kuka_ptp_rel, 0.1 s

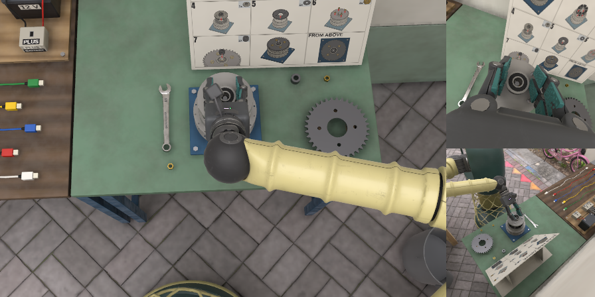R joints 112 30 83 127 57 73 86, 666 92 177, 72 27 -64, 35 -94 0, 46. Torso joints 510. Camera 310 -22 1115, 25 8 -97, 31 -95 0

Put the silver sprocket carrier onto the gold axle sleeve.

PTP_REL {A1 -0.42, A2 -0.04, A3 -0.40, A4 0.23, A5 -0.77, A6 -0.04, A7 0.43}
GRIP(36.5)
